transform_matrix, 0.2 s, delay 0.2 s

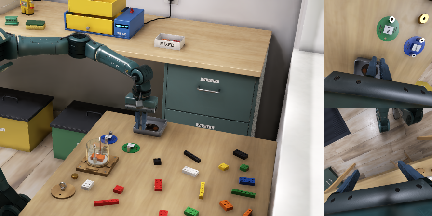R 341 -239 165, 0 0 -100, 0 100 0, 110. L 575 391 52, 0 1 -100, -99 -16 0, 11. Base. Camera 1274 -1007 946, -36 81 -46, 90 43 5
right matrix: -1.000 0.000 0.001 0.341 0.000 1.000 0.000 -0.239 -0.001 0.000 -1.000 0.165; gripper: 0.110
left matrix: 0.163 -0.987 0.000 0.575 -0.986 -0.163 0.014 0.391 -0.014 -0.003 -1.000 0.052; gripper: 0.011
base: 0.000 0.000 0.000

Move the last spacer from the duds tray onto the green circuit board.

left matrix: 0.155 -0.988 -0.002 0.574 -0.988 -0.155 0.006 0.331 -0.006 0.001 -1.000 0.038; gripper: 0.008
